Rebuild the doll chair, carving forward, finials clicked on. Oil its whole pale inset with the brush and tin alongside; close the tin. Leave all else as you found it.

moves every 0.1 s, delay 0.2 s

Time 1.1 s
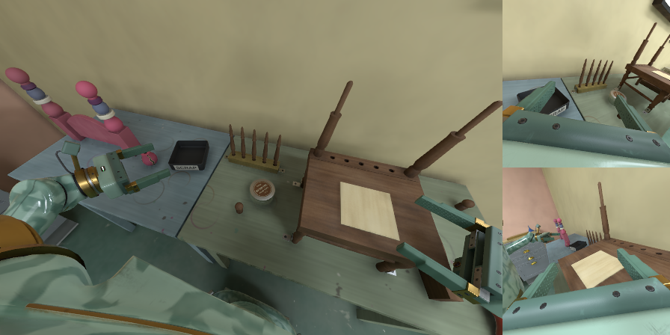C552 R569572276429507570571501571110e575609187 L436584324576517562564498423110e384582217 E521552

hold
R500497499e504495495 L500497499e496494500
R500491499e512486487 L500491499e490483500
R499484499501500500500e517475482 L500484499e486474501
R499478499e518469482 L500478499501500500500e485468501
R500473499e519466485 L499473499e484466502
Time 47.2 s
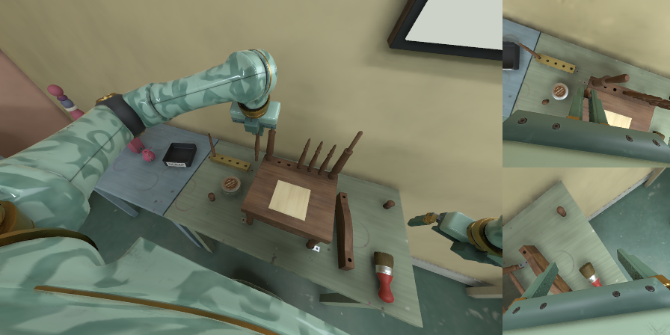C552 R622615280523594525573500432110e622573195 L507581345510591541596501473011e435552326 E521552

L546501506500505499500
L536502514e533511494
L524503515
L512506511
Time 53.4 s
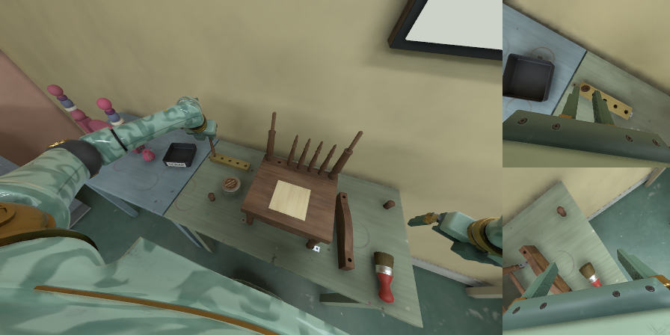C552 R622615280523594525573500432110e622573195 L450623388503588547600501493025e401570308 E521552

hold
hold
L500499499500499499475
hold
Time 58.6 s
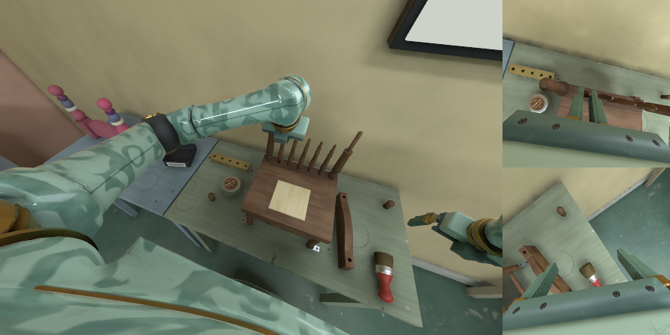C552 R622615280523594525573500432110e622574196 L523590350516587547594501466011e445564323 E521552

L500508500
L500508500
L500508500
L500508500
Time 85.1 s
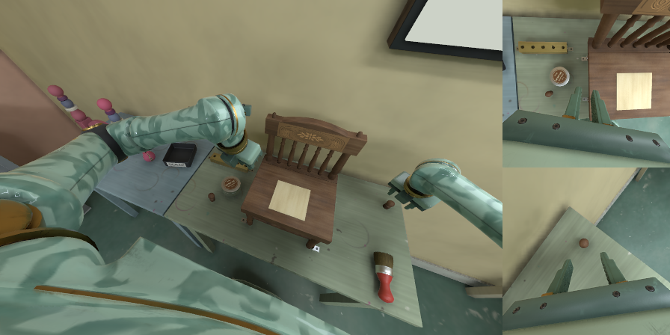C552 R632635318535592518549499413052e618570238 L494595329519594529583500444019e415566317 E521552

R503508503
R501502501
hold
hold
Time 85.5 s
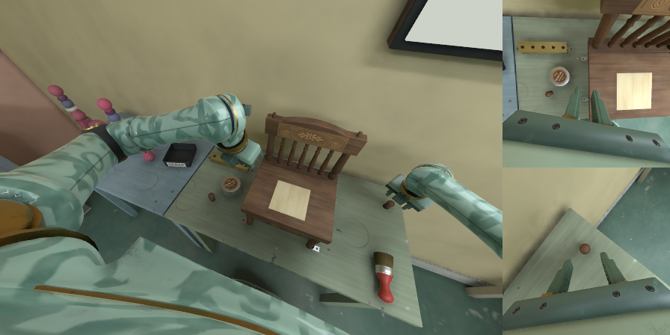C552 R634639320535592519549499413052e616571239 L494595329519594529583500444019e415566317 E521552

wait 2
R502506502
R505514504
R507520505
R507522506
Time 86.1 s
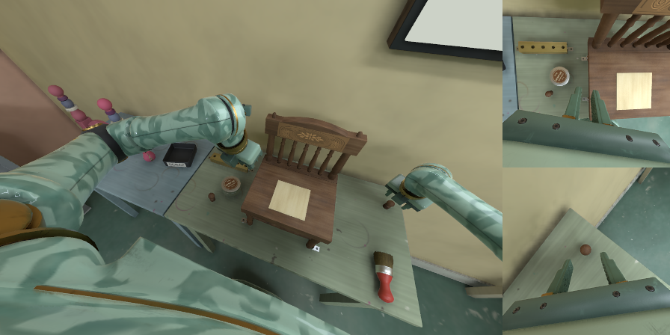C552 R635642321535592519549499413052e615572241 L494595329519594529583500444019e415566317 E521552

R508522505
R508521504
R507519504
R505515503
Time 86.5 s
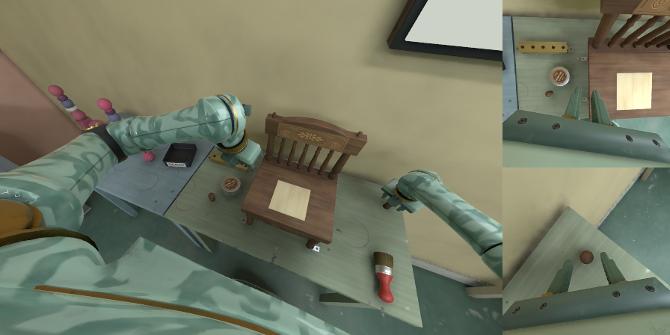C552 R639652323535592519549499413052e609575246 L494595329519594529583500444019e415566317 E521552

R503508502
hold
hold
R500500499501500500460
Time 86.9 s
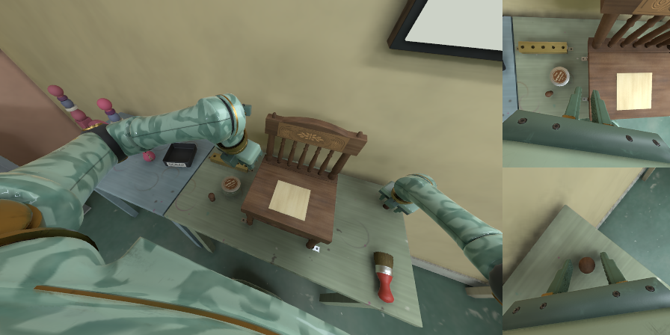C552 R640656324535592519549499413052e606577249 L494595329519594529583500444019e415566317 E521552

R500500499500500500460
R500500499500500500463
R500499500
hold
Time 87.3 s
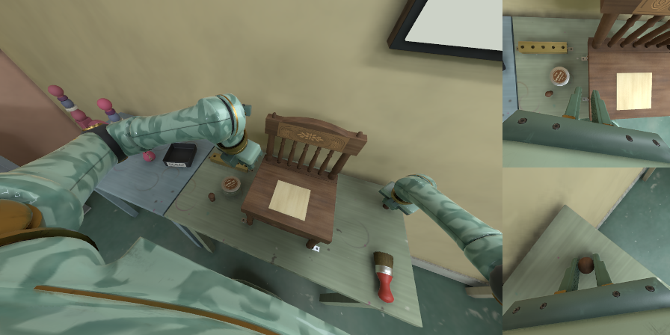C552 R640656324535592519549500413025e606577249 L494595329519594529583500444019e415566317 E521552

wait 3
R499489500
R498478500500499500500
R492466501499495500500
R484458503499492501500
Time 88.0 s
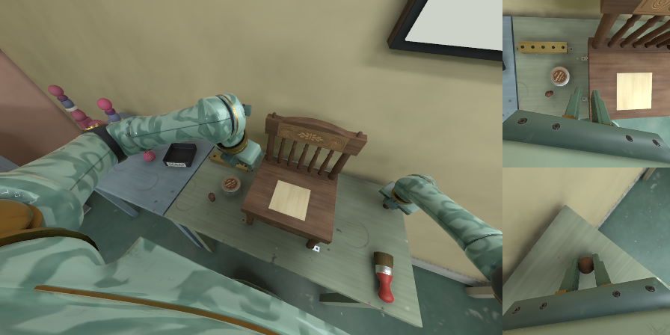C552 R640653324535592520550500413025e609575246 L494595329519594529583500444019e415566317 E521552

R479452505499490501500
R478450506498489501500e515479495
R478449507498488502500
R479449507498488502500
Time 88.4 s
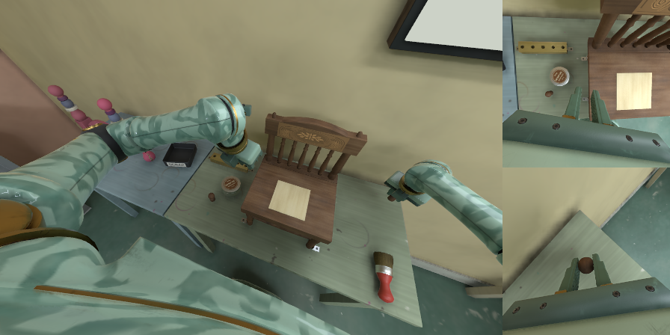C552 R633635325532592523560499420025e616568242 L494595329519594529583500444019e415566317 E521552

R480448507499489501500
R480449507499489501500
R479449507499489501500
R478449508499489501500
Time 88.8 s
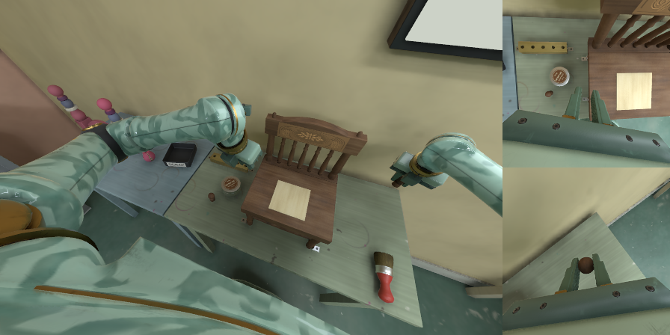C552 R624614328527593526572499431025e619560243 L494595329519594529583500444019e415566317 E521552

R477449508500489501500
R476450507500488500500
R474451506500488500500
R472452506500488500500
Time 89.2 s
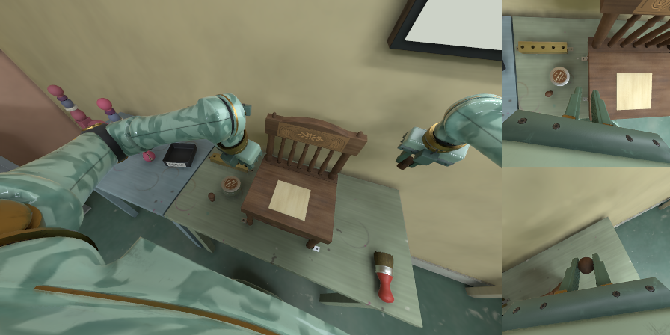C552 R615592332521593530583499444025e620552246 L494595329519594529583500444019e415566317 E521552

R468455506500488500500
R464458504500488500500
R460462503501488500500
R457466502501488500500
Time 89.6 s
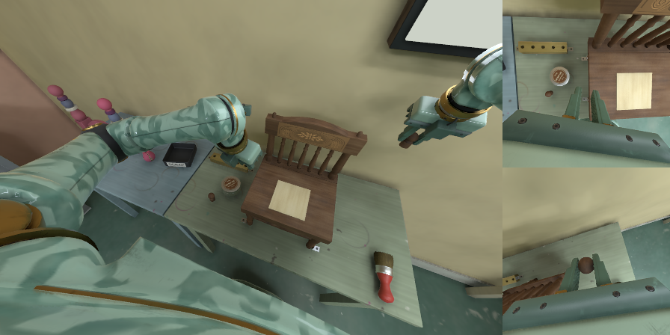C552 R602572334516593533592499460025e617542252 L494595329519594529583500444019e415566317 E521552

R453473500501487500500
R450480498501487500500
R453487497502489500500
R460493497501492500500
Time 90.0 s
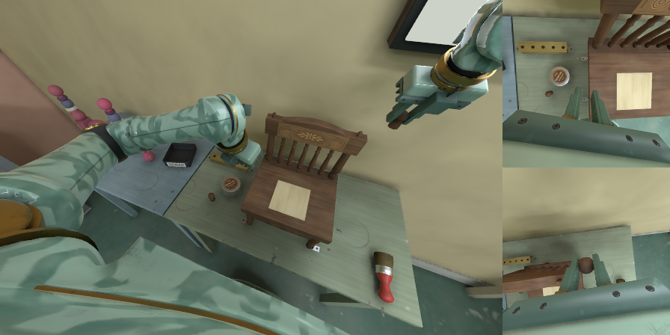C552 R583559335510592537597499477025e612535259 L494595329519594529583500444019e415566317 E521552

R473501497501495500500
R485507498501497500500
R494511499
R499511499
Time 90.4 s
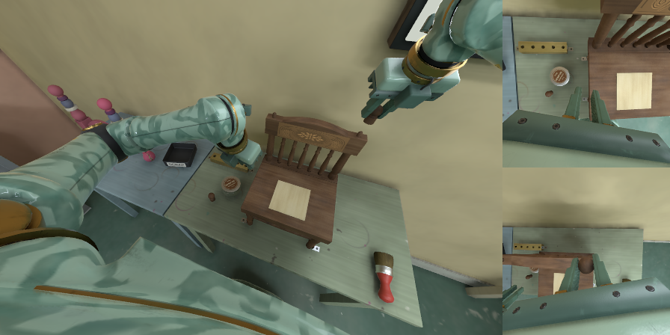C552 R569558334506592540599498488025e609535262 L494595329519594529583500444019e415566317 E521552

R500507499
hold
hold
hold
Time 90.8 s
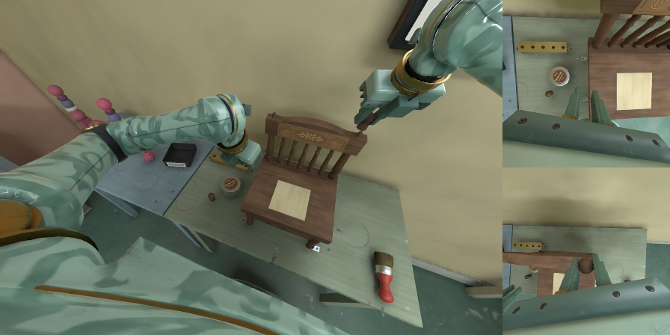C552 R568561334506592540599499488025e609537262 L494595329519594529583500444019e415566317 E521552

hold
R501500499
R501502498
R501503497
R502504497500501500500
R502504497
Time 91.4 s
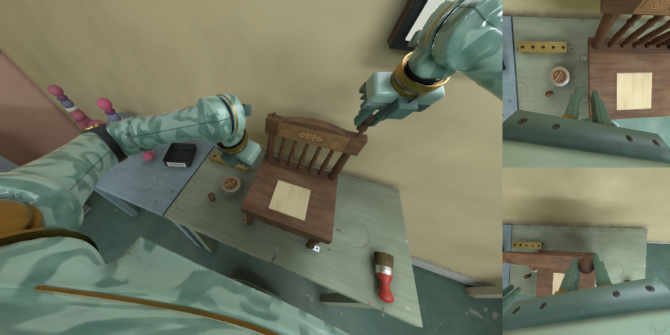C552 R568562333506592540599499488025e610538261 L494595329519594529583500444019e415566317 E521552

R500504498
R499504499
R499505500
R500505500
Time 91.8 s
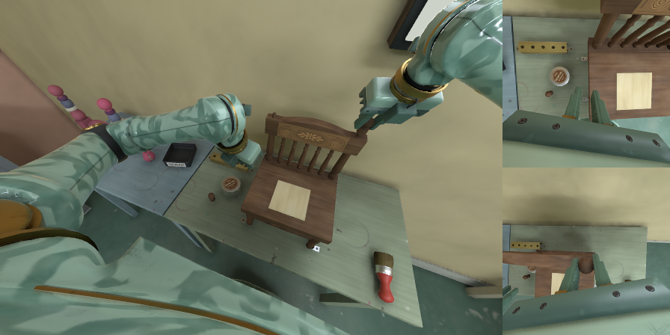C552 R568564333506592540599499487025e611539261 L494595329519594529583500444019e415566317 E521552

R500505499
R500505499
R500505500
R500505500
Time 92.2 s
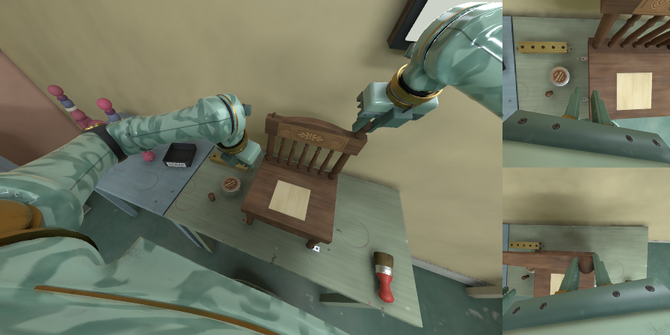C552 R568567333506592540599499487025e611540260 L494595329519594529583500444019e415566317 E521552

R500507500
R500509501
R500511501
R500513501
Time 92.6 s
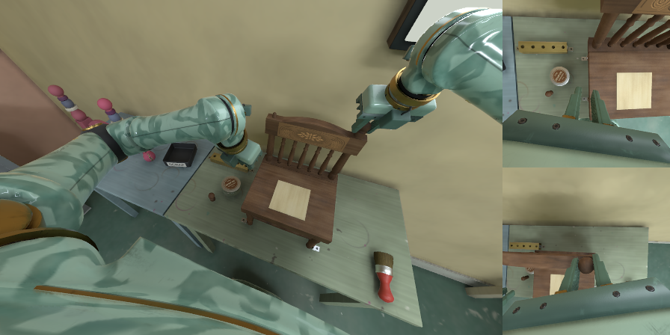C552 R569567333507591541599499487025e611541261 L494595329519594529583500444019e415566318 E521552

R500514502
R500517502
R500519502
R500520502
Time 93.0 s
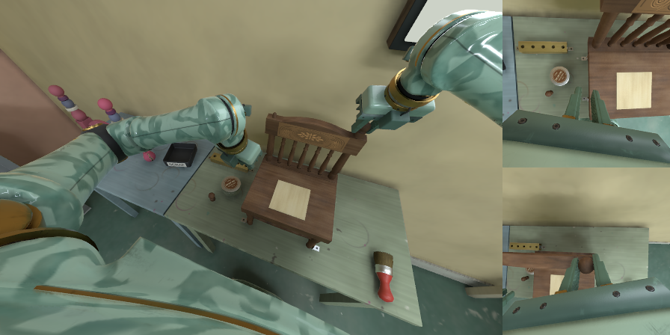C552 R569567334506591542599499487025e611542261 L494595329519594529583500444019e415566318 E521552

R501501501499500500500 L501501502
R500502501498500501500
hold
hold
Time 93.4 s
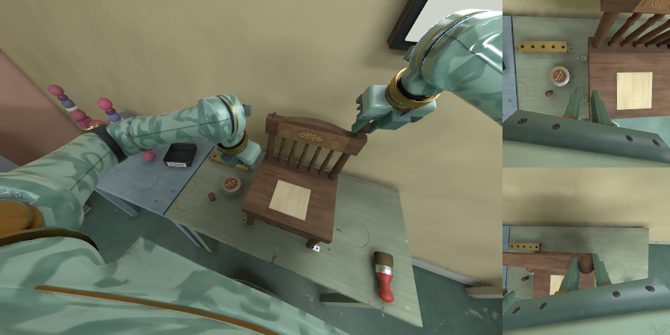C552 R568567333505591541599500487025e611541260 L494595329519594529583500444019e415566317 E521552

hold
hold
R500502500499500499528 L494506500500500500533
R501502500500500500500 L486513500
R500500501 L476521500
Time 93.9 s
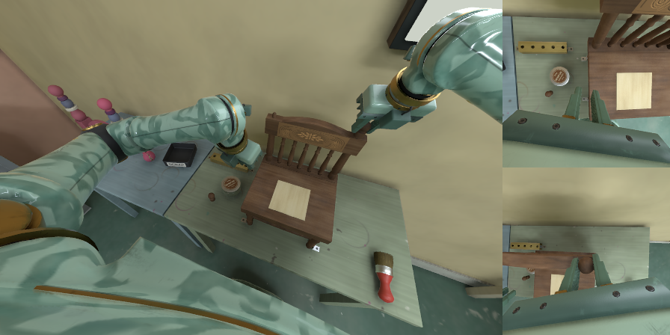C552 R568567333506591541599500487027e611541260 L494596329519594529583500444019e414566317 E521552

R500498499 L469526499499500500500
R499491495 L464529498499501501500
R499483491 L462529498499501501500
R500474482499501500500 L461529498
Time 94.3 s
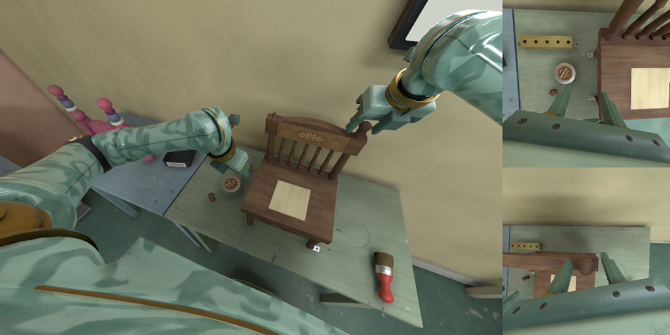C552 R569567333505591541599500487053e611541260 L483605329519594528583500444052e400570307 E521552

R502471472497501500500 L460530498499500501500
R505480462496502500500 L461532498499501501500
R508492457495503501500 L464533500499501501500
R508497463495502501500 L469533501
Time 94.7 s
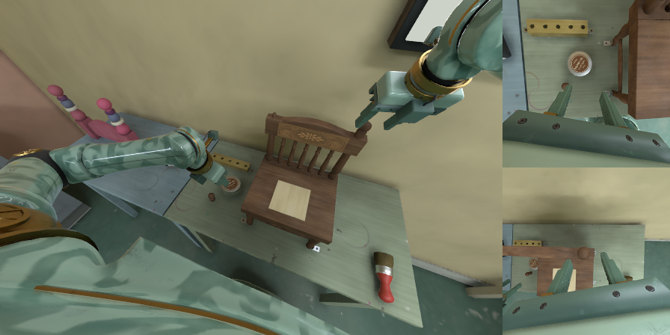C552 R569557324506592539599499486053e616531255 L466618328518595526582500443052e385566295 E521552

R506498473496501501500 L475532501499500500500
R503499486 L483527502499500500500
R501500495 L491522503
L498518503
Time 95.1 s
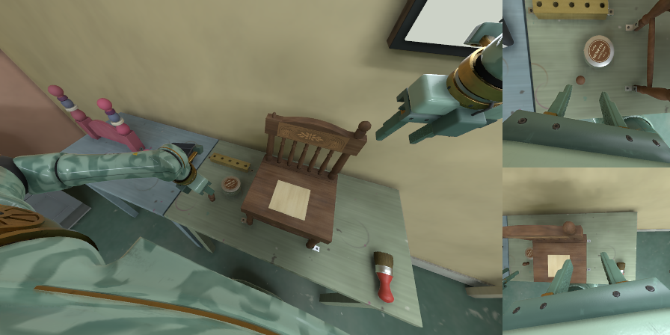C552 R572555310506594534599500484053e620528247 L454632329517595525582500442052e379562289 E521552

L501515503
L502508502
hold
hold
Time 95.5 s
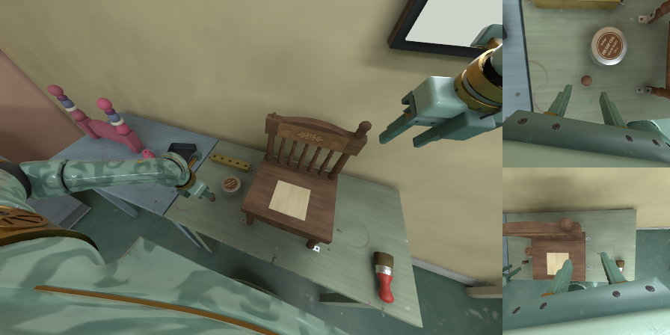C552 R572555310506594534599500484053e620528247 L453640330517595525582500442052e380566289 E521552

hold
hold
L501507502
L502515504
L504520505
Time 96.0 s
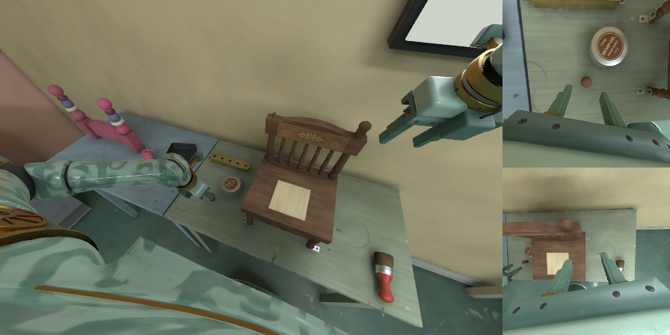C552 R572555310506594534599500484053e620528247 L453641331517595525582500443052e381566289 E521552

L504521506
L504522505499500500500
L504521505
L504519504
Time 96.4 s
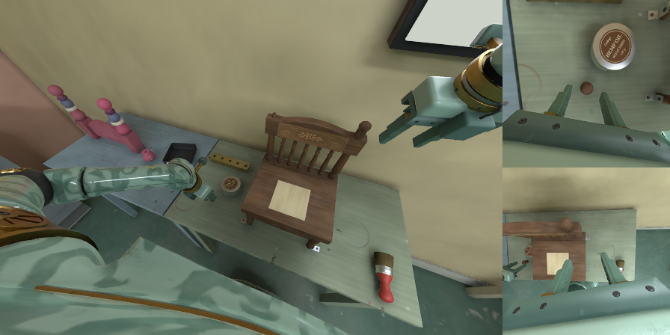C552 R572555310506594534599500484053e620528247 L455650333517596524582500442052e385573290 E521552

L503516504
L502509502
hold
hold
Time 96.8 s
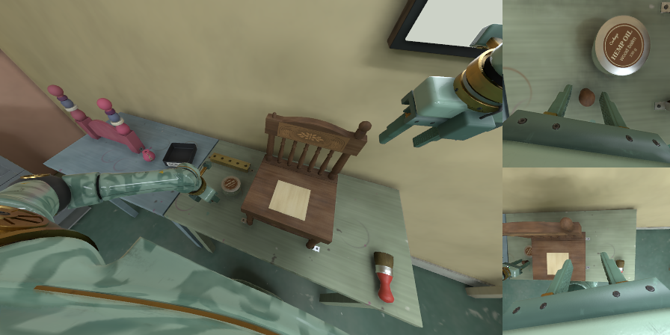C552 R572555310506594534599500484053e620528247 L456657335517596524582500442052e388577290 E521552

hold
L500500500500500500460
L500500500500500500460
L500499499500500500460
L500499499500500500490
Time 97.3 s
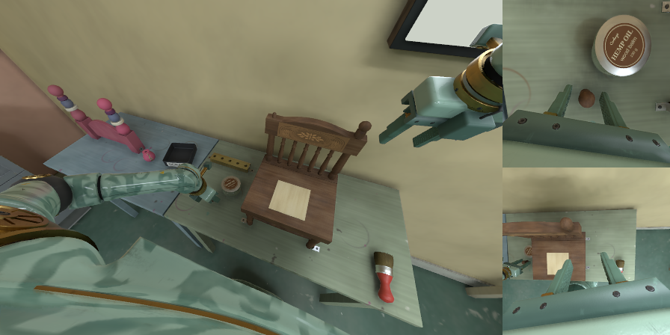C552 R572555310506594534599500484053e620528247 L456657335517596524582500442029e388577290 E521552

L500500500500500500490
L500500500500500500490
hold
hold
hold
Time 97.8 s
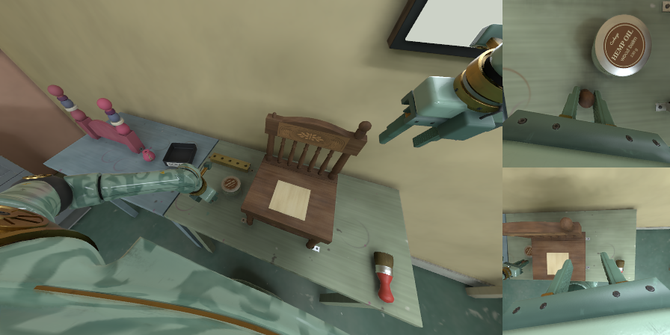C552 R572555310506594534599500484053e620528247 L456657335517596524582500442025e388577290 E521552

hold
L500490500
L500479499
L501465498
L503455497
L505449497
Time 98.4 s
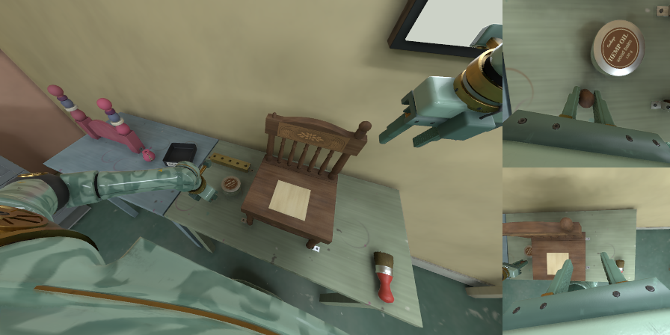C552 R572555310506594534599500484053e620528247 L456651334517596524582500443025e386573291 E521552

L506447498
L508446501
L510447503500500500500
L511447505
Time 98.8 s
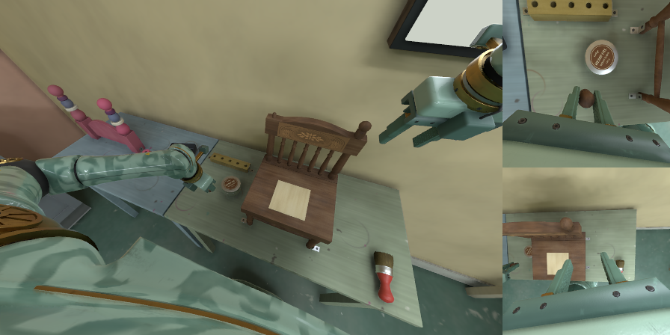C552 R572555310506594534599500484053e620528247 L458629334517595524582500443025e383564294 E521552

L513447507
L515449508500500501500
L517450510
L519451511
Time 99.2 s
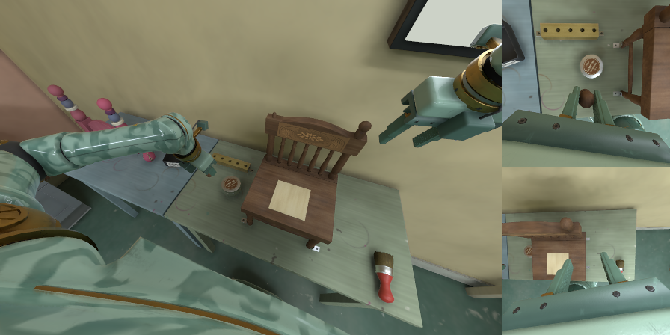C552 R572555310506594534599500484053e620528247 L464607336517595524582500443025e387559301 E521552

L521452512501500500500
L524453513
L527455514
L531458515
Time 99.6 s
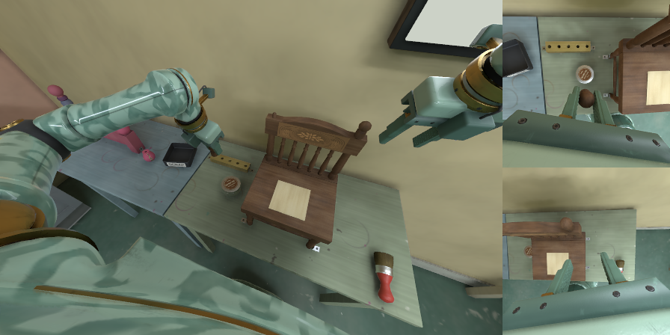C552 R572555310506594534599500484053e620528247 L472586340517595525582500443025e397554312 E521552

L534461515
L537464514
L541468514e545481518
L545474513501500500500e549485515
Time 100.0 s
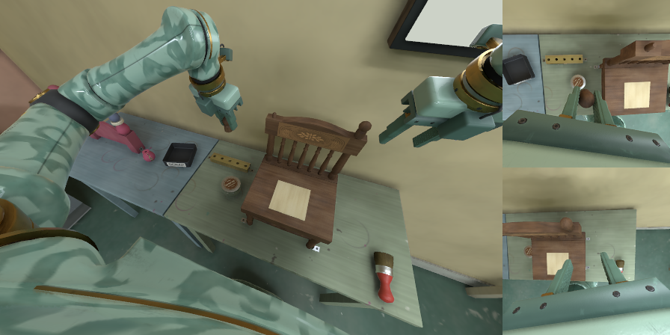C552 R572555310506594534599500484053e620528247 L486568347517595525582500443025e414544323 E521552

L547480512
L544487510
L538493507501499499500
R499499499 L525501504
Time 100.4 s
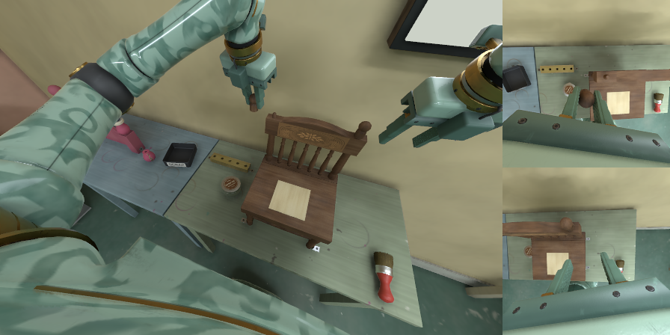C552 R572556310506594534599500484053e620528247 L505558352516596525582501443025e434537328 E521552

L513507502501500499500
L504512501
L501512500
hold
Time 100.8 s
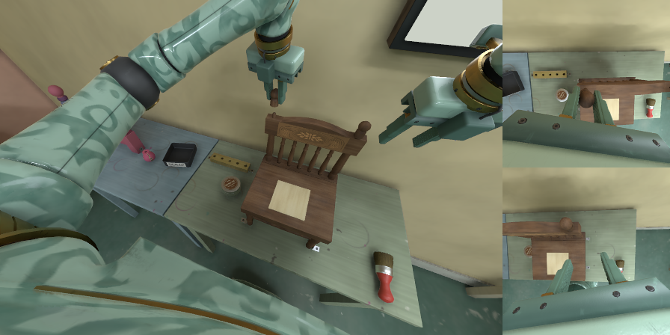C552 R572556310506594534599500484053e620528247 L514559354517595526582501443025e441539328 E521552

L499502500
L499500499
hold
hold
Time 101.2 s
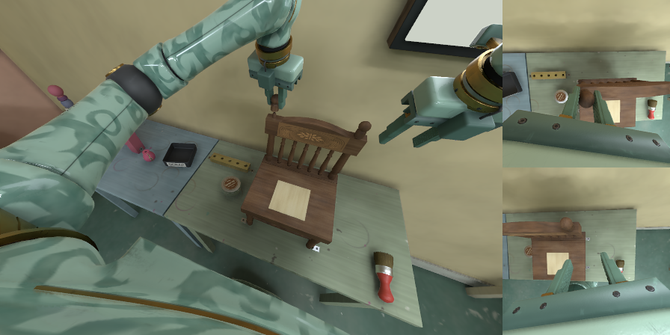C552 R572555310506594534599500484053e620528247 L514561354517595526582501443025e441540328 E521552

hold
L500501500
L500503499
L501505499
L500505499
L500505499
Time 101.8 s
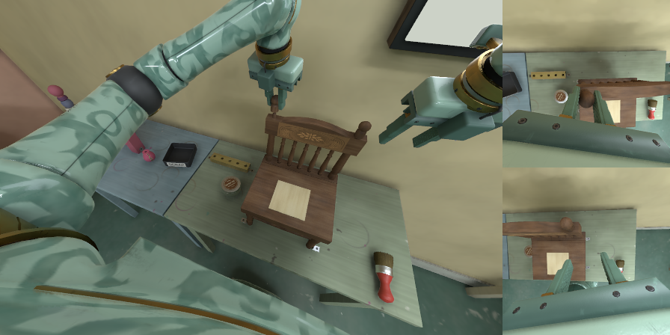C552 R572556310506594534599500484053e620528247 L514562354517595526582501443025e441541328 E521552

L500505499
L500505499
L500505499
L500505500
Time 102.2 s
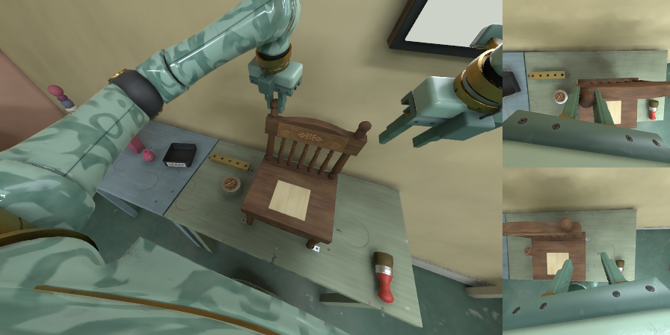C552 R572555310506594534599500484053e620528247 L515565354517595526582501443025e441543328 E521552

L500505500
L500505500
L500505499
L500507500
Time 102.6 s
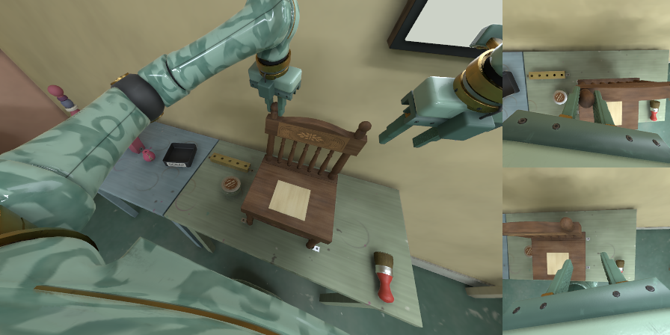C552 R572555310506594534599500484053e620528247 L515567354517595526582501443025e441545328 E521552

L500510500
L500512501
L501514501
L501516501
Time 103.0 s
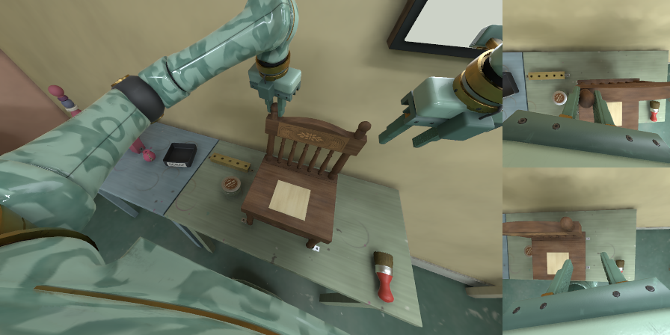C552 R572556310506594534599500484053e621528248 L515567355518595527582501443025e440545328 E521552

L501518501
L501520501
L501501502500500500500
L500501501499500501500
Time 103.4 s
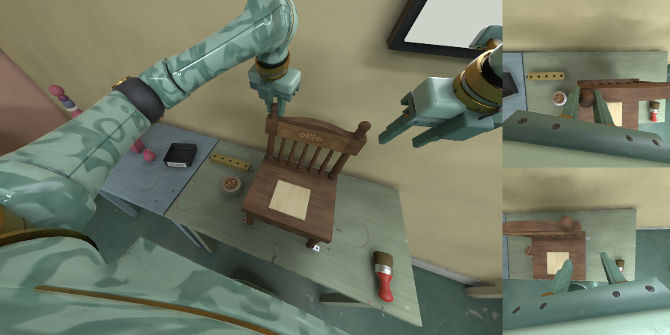C552 R572556310506594534599500484053e621528248 L515568355518595527582500443025e440546328 E521552

hold
R500499499
hold
hold
